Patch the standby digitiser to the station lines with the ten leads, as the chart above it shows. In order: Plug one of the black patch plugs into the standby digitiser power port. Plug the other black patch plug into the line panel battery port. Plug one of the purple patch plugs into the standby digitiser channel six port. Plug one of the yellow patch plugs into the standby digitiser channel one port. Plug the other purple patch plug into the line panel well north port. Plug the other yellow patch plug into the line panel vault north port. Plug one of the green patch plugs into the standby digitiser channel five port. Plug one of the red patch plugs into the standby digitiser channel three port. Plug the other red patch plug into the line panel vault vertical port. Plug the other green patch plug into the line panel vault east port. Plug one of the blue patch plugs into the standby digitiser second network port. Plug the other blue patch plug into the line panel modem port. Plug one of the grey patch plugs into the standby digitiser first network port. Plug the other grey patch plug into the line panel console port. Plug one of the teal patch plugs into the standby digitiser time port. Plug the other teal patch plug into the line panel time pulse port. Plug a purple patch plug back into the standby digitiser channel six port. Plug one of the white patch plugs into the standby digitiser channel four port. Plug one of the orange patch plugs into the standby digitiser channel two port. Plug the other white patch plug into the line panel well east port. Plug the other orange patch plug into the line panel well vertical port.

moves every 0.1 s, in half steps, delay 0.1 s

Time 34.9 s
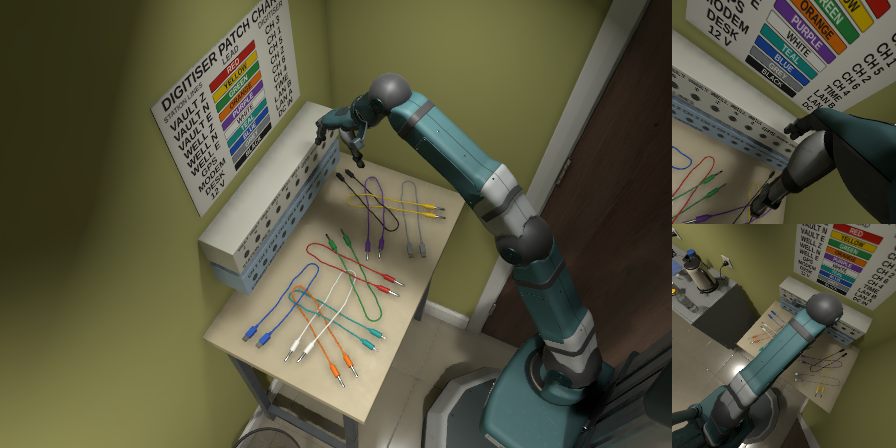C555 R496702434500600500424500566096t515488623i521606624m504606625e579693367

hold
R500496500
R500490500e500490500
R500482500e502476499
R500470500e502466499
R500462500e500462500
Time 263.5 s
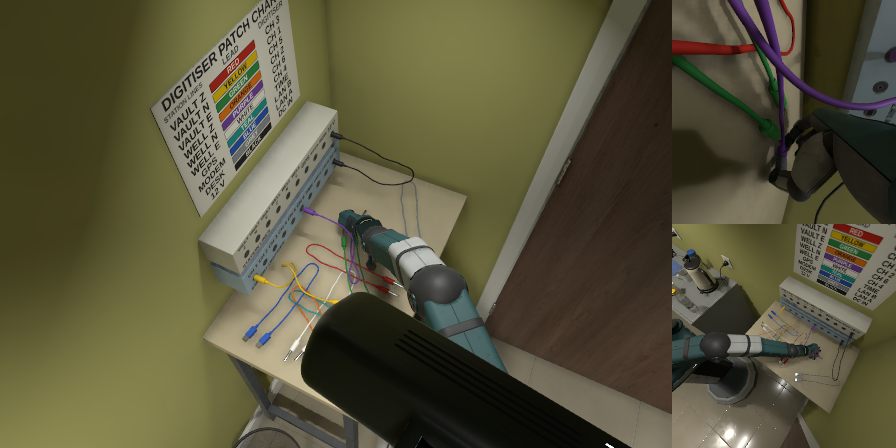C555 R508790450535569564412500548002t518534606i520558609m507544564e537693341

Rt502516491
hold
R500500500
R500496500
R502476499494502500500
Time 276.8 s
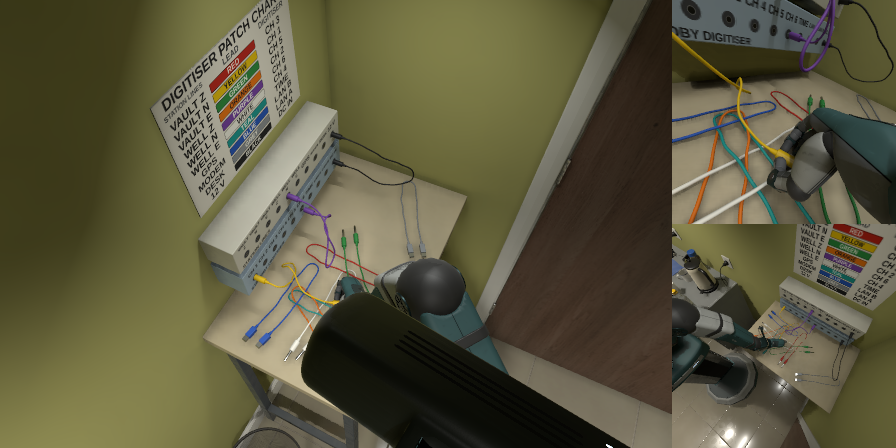C555 R490792385457590502505500600002t519532606i519556608m507543572e528663327

Rm500500497
Ri501493497m500500497
hold
Rt500506497m500500497
hold
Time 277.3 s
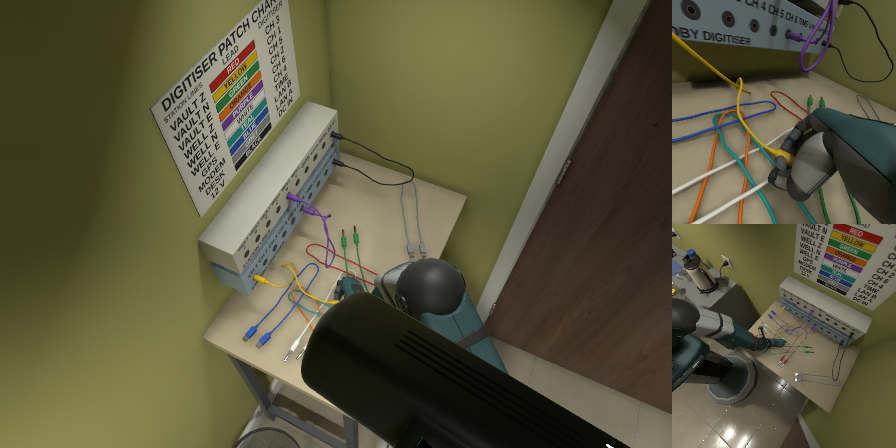C555 R490792385457590502505500600002t519533606i519557609m507544568e528663327

R502500501i501492496m500500497
R508486508500502500500
R517472521500506500500m500501498
R534460544500510500500
R551458567500514500500
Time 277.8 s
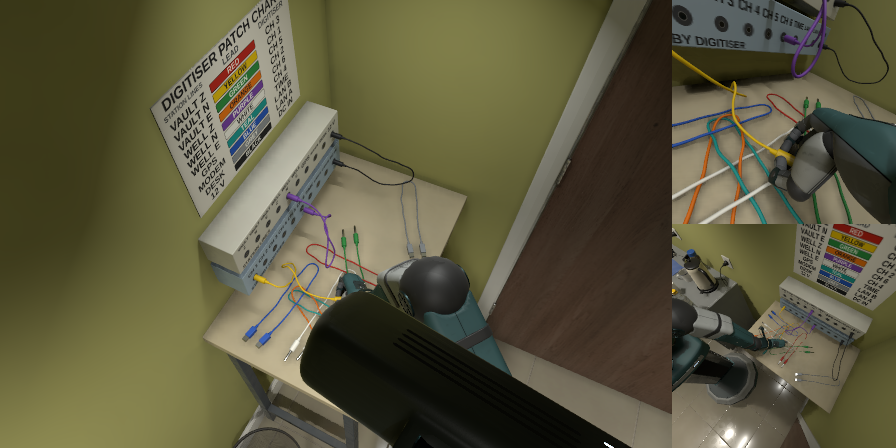C555 R491789387457590503507500600001t518534606i519556609m507544564e530661327

R564468587500518500500
R574482598500520500500
R578494599500520500500
R577502594500518500500
R568512582502514499500
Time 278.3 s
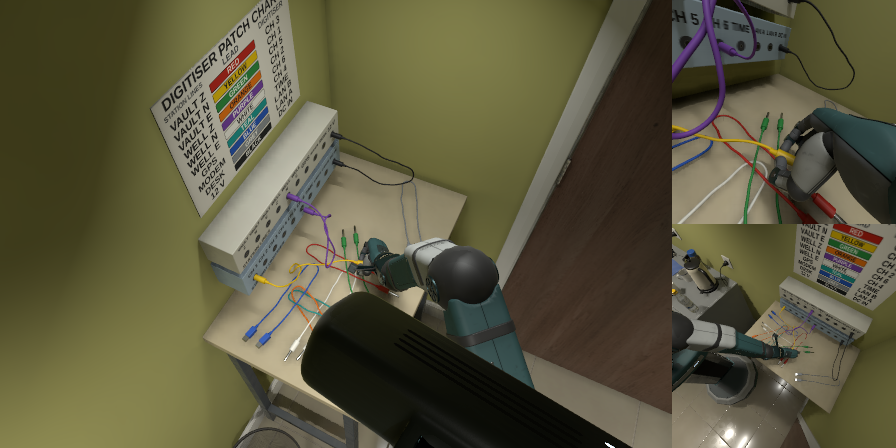C555 R508782410457590509523501597002t518534606i519556609m507545564e541662331

R557520568502510499500
R541530548502508501500
R526538527500506500500
R513534512
R507524504
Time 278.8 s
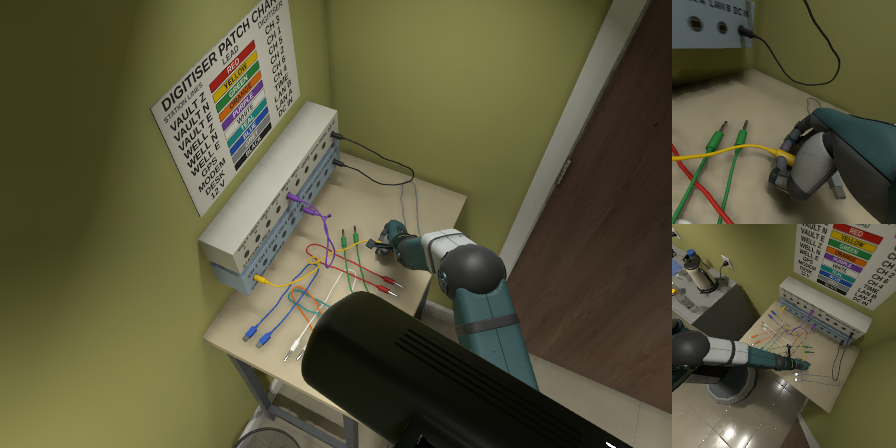C555 R520788427459590513532501595002t518534606i519556609m507545564e547673338

R504512501
R502502501502500501500
hold
hold
hold
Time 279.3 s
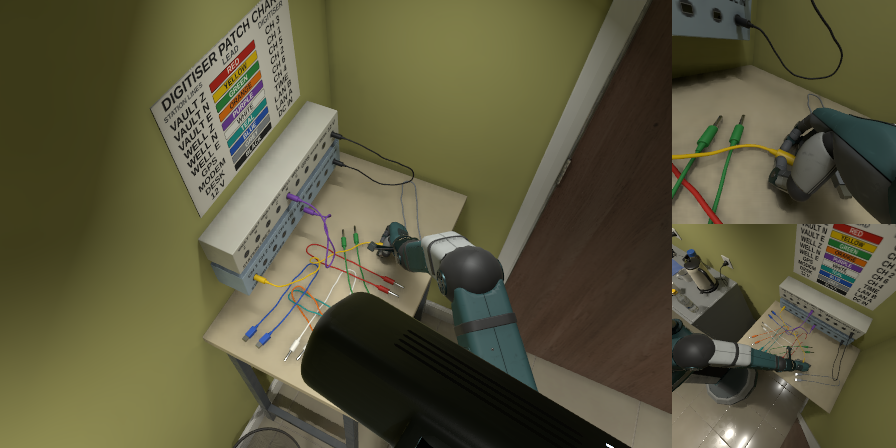C555 R521791427459590514533500595002t518534606i519556609m507545564e547675339

R500500500497488487500
R500500500494474476500
R500500500495470472500
R500500500495468472500
R498500499497468472500
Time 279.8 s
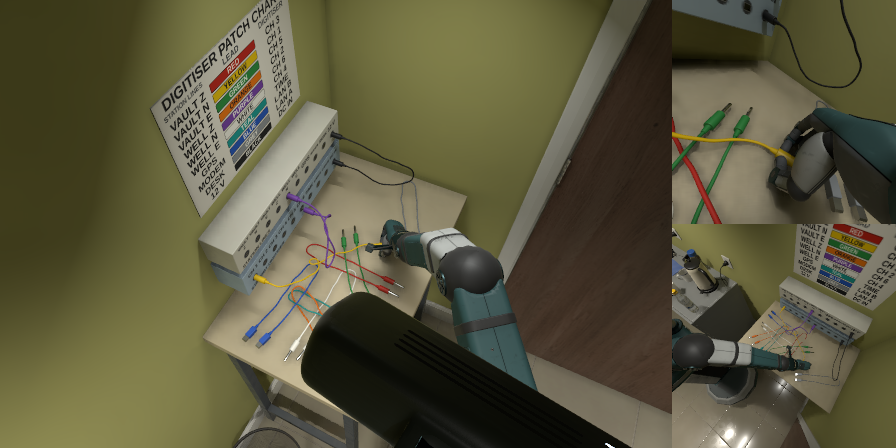C555 R522792427473596505515499599002t518534606i519556609m507545564e547675339

R498500501498468475500
R499502502500468475500
R500502500501466473500
R500502500503466474500
R500502500507466475500
